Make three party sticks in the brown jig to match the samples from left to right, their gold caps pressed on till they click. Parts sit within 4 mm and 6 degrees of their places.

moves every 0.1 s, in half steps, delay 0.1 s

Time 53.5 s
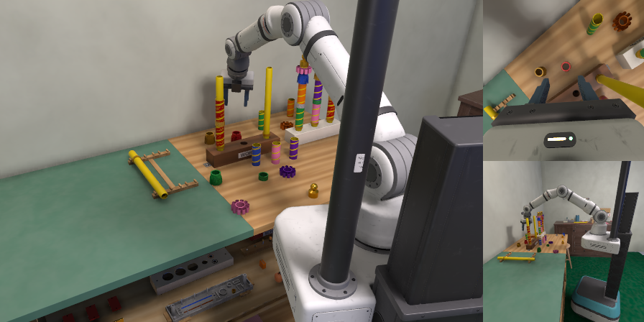C530 R498653609498595530600503497057e536561514

R507600516496482496500
R504570510
R500546506500496497500
R500520503
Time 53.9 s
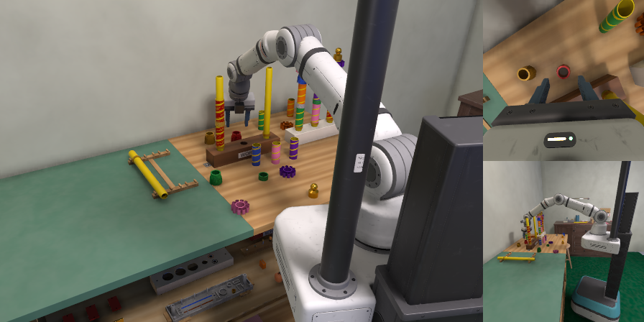C530 R500673612497597526599500510057e535575521

R500508500
hold
hold
hold
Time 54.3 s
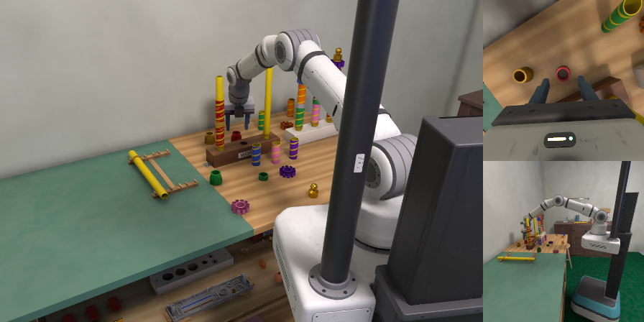C530 R500675612498596526599499511057e535578521

R499522504
R498542510
R500554514
R498548516
R498538510
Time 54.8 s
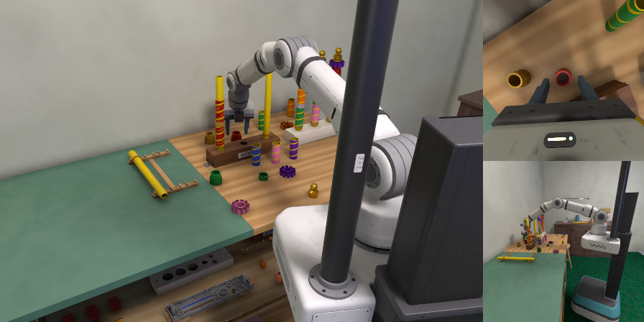C530 R499683615498597526599499511057e534586524

R498528507501500501474
R500516503
R501506501
R500502500
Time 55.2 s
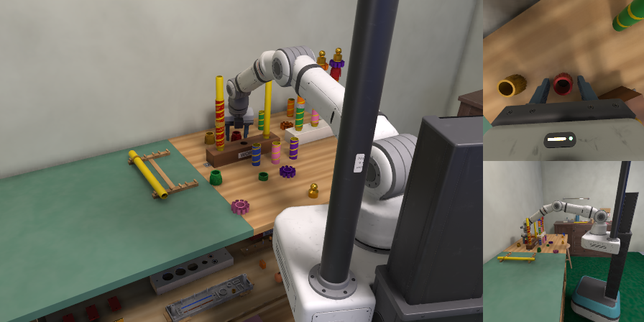C530 R499688616497596526599500511051e534589525

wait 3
R500502500
R500502500500500500490
hold
hold
R500488500
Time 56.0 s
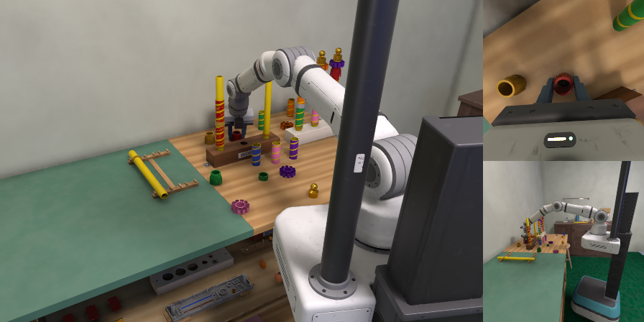C530 R499688616497596526599500511037e534589525

R499470501
R493438498
R485414495497502500500
R468392490496504501500
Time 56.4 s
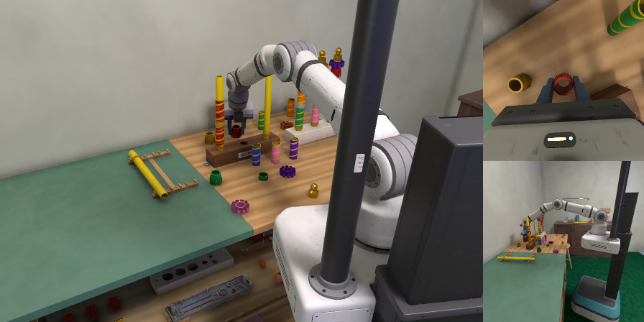C530 R498679616497596527599500511037e534585524

R455384482497508503500
R445378475499514504500
R445378469499522504500
R444380465500532506500
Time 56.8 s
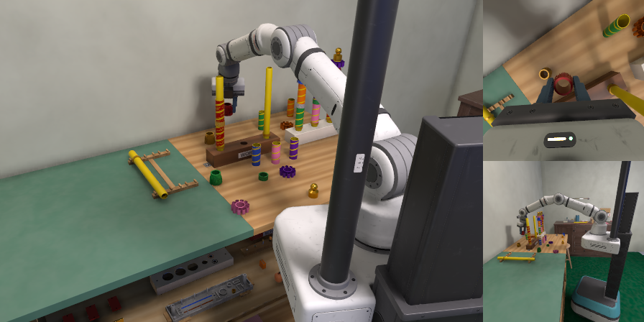C530 R489655612497597525600502503037e532574519

R444384459501540507500
R446388450503546509500
R449392438503548509500
R452400424501544501500
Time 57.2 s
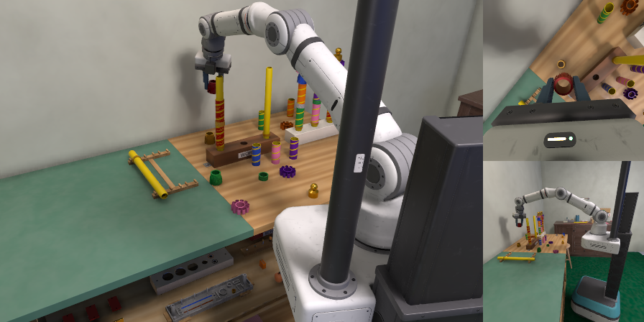C530 R478631603499596527596508475037e528564511

R456408412499538499500
R469418399496534493500
R491426392494536491500
R520446400493538490500
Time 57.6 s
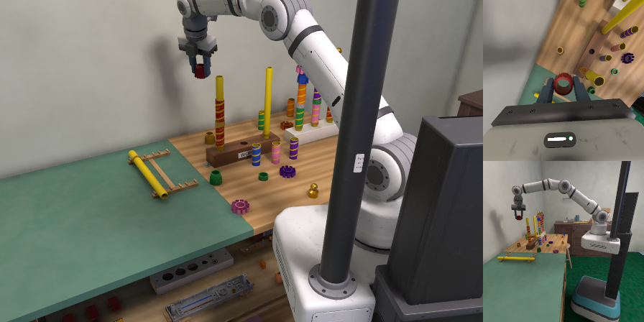C530 R470613585508596526586506450037e524552499

R544466419494538491500
R547492457496528496500
R536508491497514497500
R520514506
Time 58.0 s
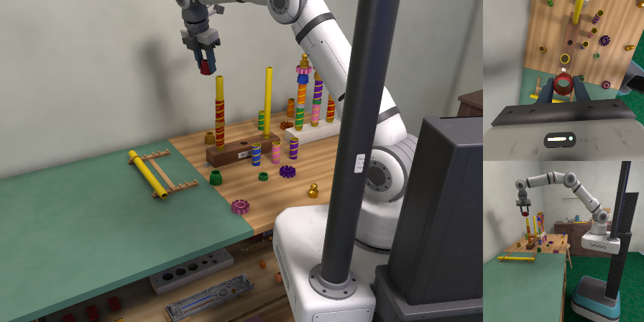C530 R477606571517596520573501432037e527541489

hold
hold
hold
hold
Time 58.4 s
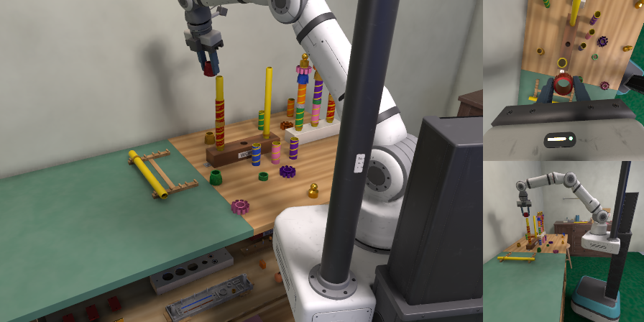C530 R479607572518596519573500431037e528541490

R500502500500502500500
hold
R503502503
R510504510
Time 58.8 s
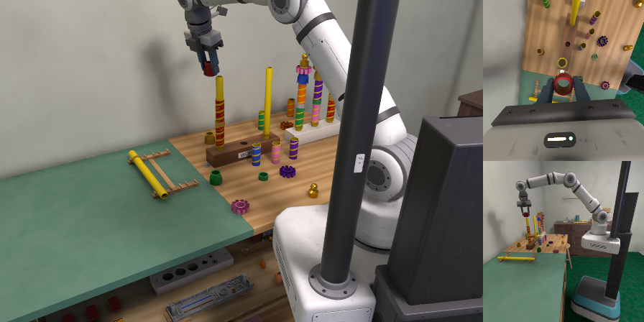C530 R479607572518596519572500431037e527541490

R519506520
R528508529
R529508530500498500500
R524508524
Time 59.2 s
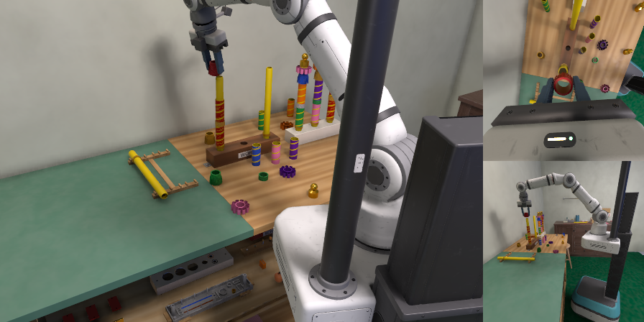C530 R483608576518596519572500431037e529542492

R515508516
R507510507
R501514501
R500518497
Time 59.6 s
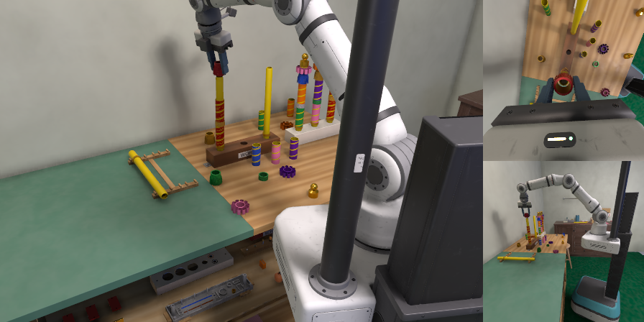C530 R486610579518596519573500431037e530542494

R500516497
R500510500
R500504500
hold
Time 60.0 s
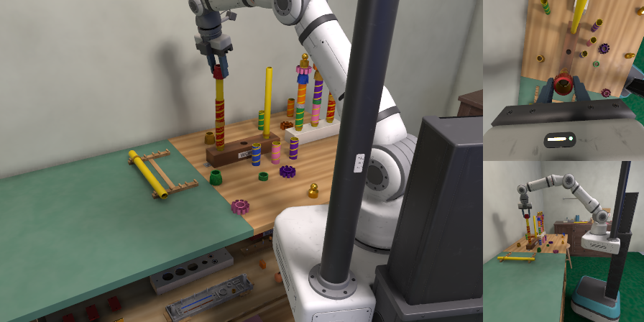C530 R486612579518596519573500431037e530543494

hold
R500518500
R500536500
R500560500
R500572500
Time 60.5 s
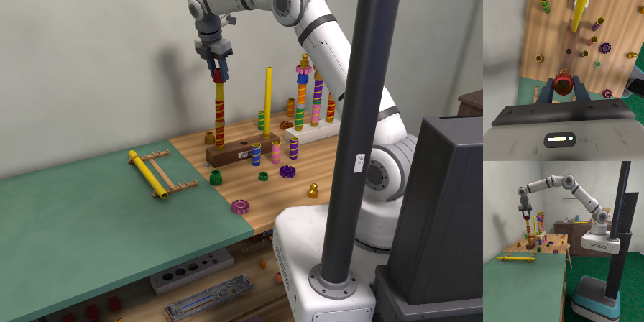C530 R486617579518596519573500431037e529543494

R500568500
R500550500
R499528499
R500514497500500500520
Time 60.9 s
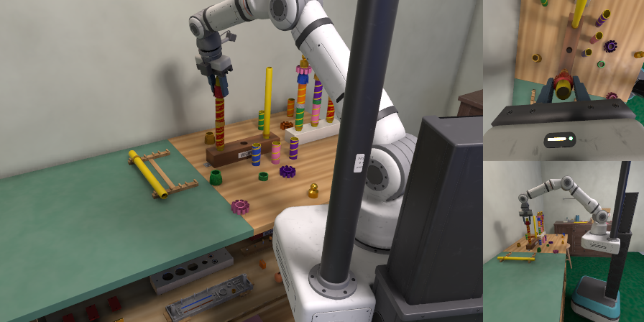C530 R486629579518596519573500431037e528546496

R500506500
hold
R500502500
hold
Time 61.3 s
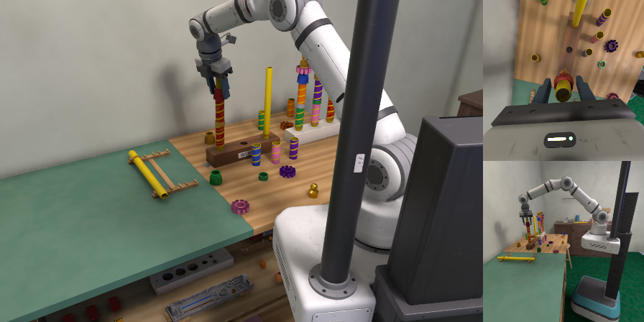C530 R486630579518596519573500431054e528546497

hold
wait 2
R499488499
R501474501
R511462520506504497500
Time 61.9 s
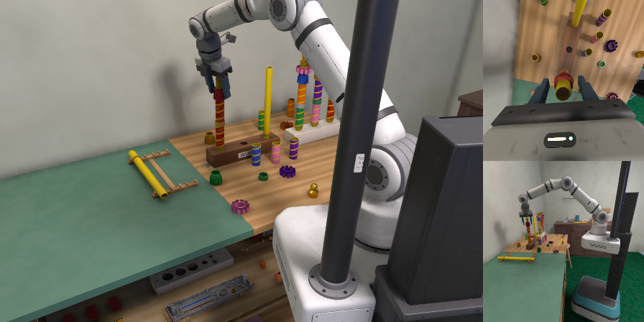C530 R485628579518596519573500431057e528546496

R526464547509506494490
R544490580511510492500
R559520604516512490500
R563544611520510492500
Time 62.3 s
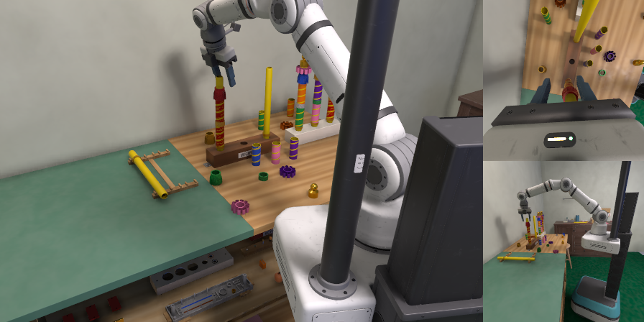C530 R492623590523594524569501428048e529548499

R560556609523508495500
R556566604526502495500
R553576601526494492500
R553580599524486485500
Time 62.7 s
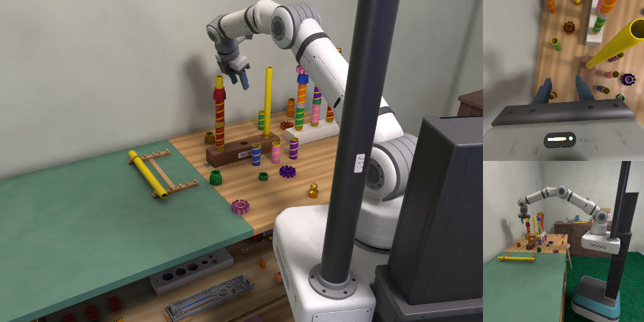C530 R504634612529588537566510426047e531560510

R558580594524482476500
R561582589525478468500
R561586580525478462500
R550584563522480465500
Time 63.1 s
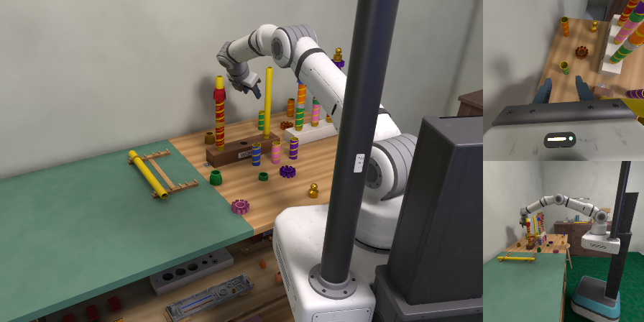C530 R516650631538575554577508436047e532574519

R535580547520484472500
R521560530513490482500
R511542517506494492500
R506520509
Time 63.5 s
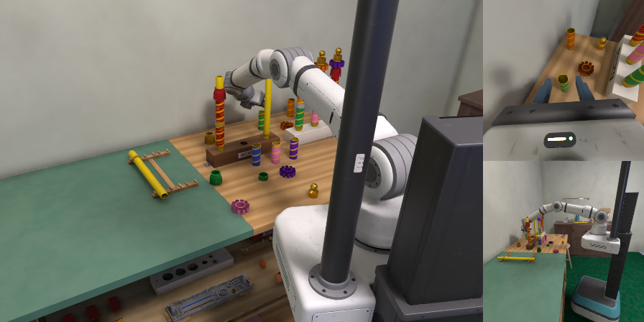C530 R523664640544562565583500444047e532590524

hold
hold
hold
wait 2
R504522507
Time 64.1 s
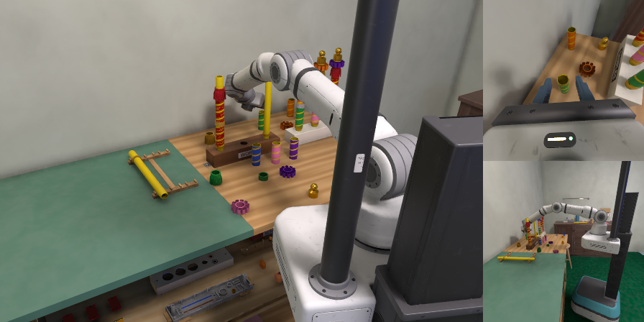C530 R523666640544561566583500445047e533592525

R510542516
R514554520
R511548520
R510536516
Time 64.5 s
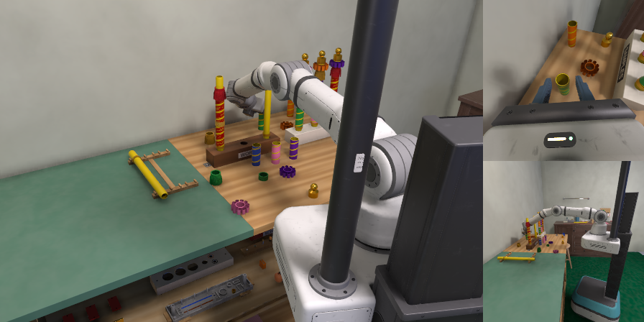C530 R525673643544561566583500445047e533599526

R508528511501500501477
R506516506
R501508501
hold
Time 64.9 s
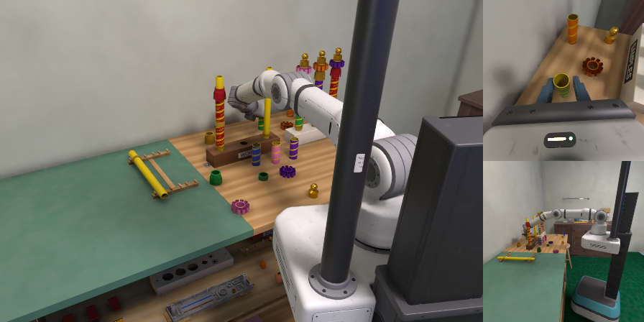C530 R527678645543561566583501445033e534607527

hold
R500502500
R500502500500500500493
R500502500500500500504
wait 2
R500488500
R499470499
R492438491499504504500
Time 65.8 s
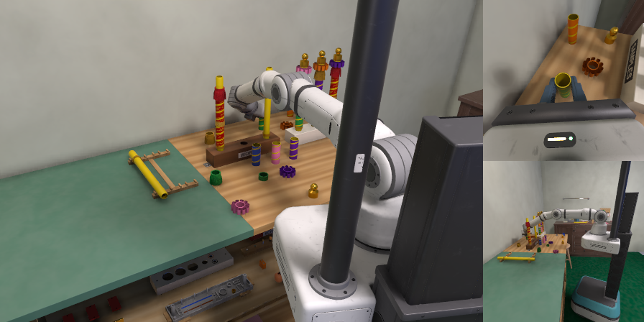C530 R526677645543561566583501445028e534607527

R479416478496508510500
R461398460494512517500
R447396440493514524500
R440396424491514528500
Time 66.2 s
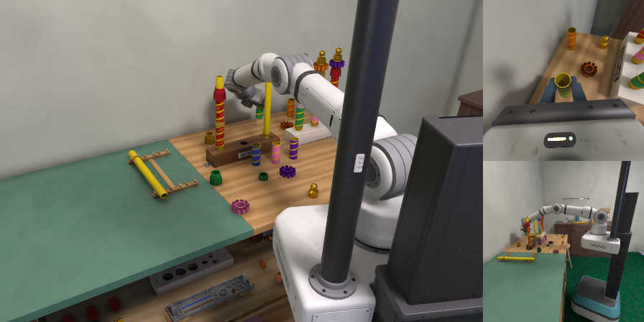C530 R522662641542565563580505441028e533592525

R445400414490512527500
R452404407490508524500
R461406402493504518500
R472406396497496508500
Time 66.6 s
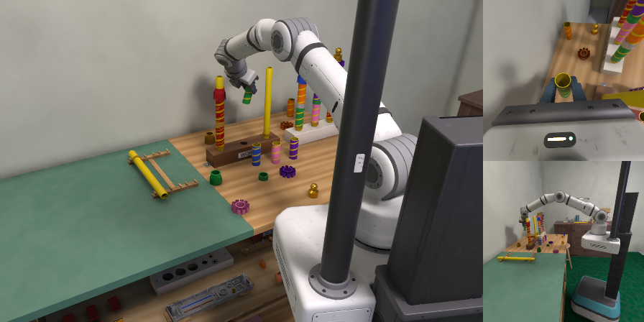C530 R511641625534575556574515434028e532566515

R483406394499488499500
R491408392502484490500
R496408392502482484500
R507406395505480479500
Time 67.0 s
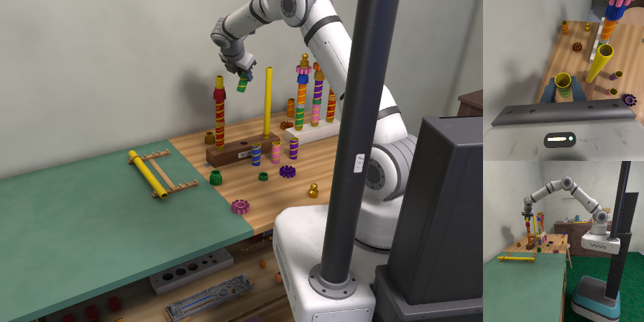C530 R507622604529576558578516439028e535542497

R524404404509478475500
R548412426513476473500
R559430452515476475500
R551462487510484482500
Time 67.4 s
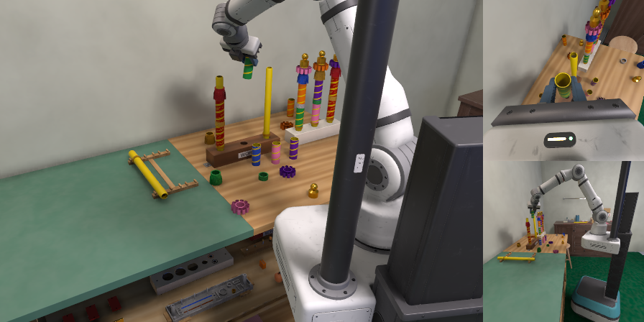C530 R511602585531567567588506453028e543525478

R532492510506492489500
R515506516
hold
hold
